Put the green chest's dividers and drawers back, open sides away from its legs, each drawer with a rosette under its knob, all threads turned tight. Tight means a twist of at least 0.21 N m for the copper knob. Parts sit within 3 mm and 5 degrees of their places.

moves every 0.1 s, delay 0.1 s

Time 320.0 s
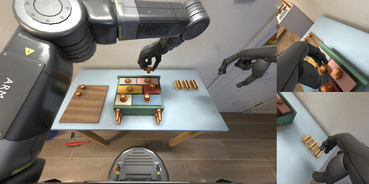C553 R587560315500600500466500594054t515512625i524581625m506582625r490540566l478539559e639546238 L514571340500600499595500469020t515473624i523438625m506437625r490458556l478458551e466518301 E500546

hold
L499499499
hold
hold
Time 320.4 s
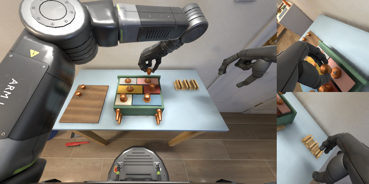C553 R587560315500600500466500594054t515512625i524581625m506582625r490540566l478539559e640546238 L514573340500600500595500469020t515473624i523438625m506437625r490458556l478458551e467520302 E500546

hold
hold
L497499499m500507497r500499499
hold
hold
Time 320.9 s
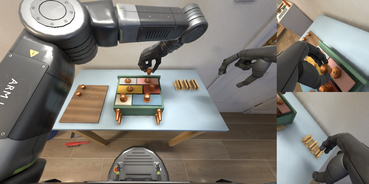C553 R587560315500600500466500594054t515512625i524581625m506582625r490540566l478539559e640546238 L514573340500600500595500469020t515473624i523438625m506437625r490457556l478458551e466520302 E500546

Lt501489497i499505499m500506498
Lt501491498i500504499m500504498
hold
L499504499500499500500
